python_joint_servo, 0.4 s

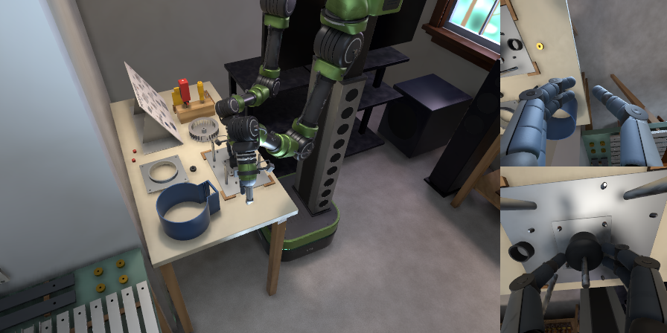R joints -36 3 105 32 -86 128, 397 77 865, -1 -2 -100, 3 -100 2, 51, tips 0 -34 146, 12 34 147, -12 34 147. L joints 19 15 120 -35 -107 -141, 483 421 1029, 0 0 -100, 23 97 0, 25, tips 0 22 146, 12 -20 147, -12 -20 147. Torso joints 643. Base. Camera 745 1065 1867, -27 -65 -71, -92 38 1
right.servo_j([-0.622, 0.054, 1.840, 0.559, -1.493, 2.238])
right.gripper.move(0.051)
right.move_thumb(0.000, -0.034, 0.146)
right.move_index(0.012, 0.034, 0.147)
right.move_middle(-0.012, 0.034, 0.147)
left.servo_j([0.328, 0.270, 2.088, -0.606, -1.875, -2.461])
left.gripper.move(0.025)
left.move_thumb(0.000, 0.022, 0.146)
left.move_index(0.012, -0.020, 0.147)
left.move_middle(-0.012, -0.020, 0.147)
torso.move(0.643)
base.move(0.000, 0.000, 0.000)

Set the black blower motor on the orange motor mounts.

right.servo_j([-0.617, 0.112, 1.955, 0.559, -1.639, 2.328])
right.gripper.move(0.011)
right.move_thumb(0.000, -0.012, 0.140)
right.move_index(0.012, 0.015, 0.143)
right.move_middle(-0.012, 0.016, 0.143)
left.move_middle(-0.012, -0.021, 0.147)
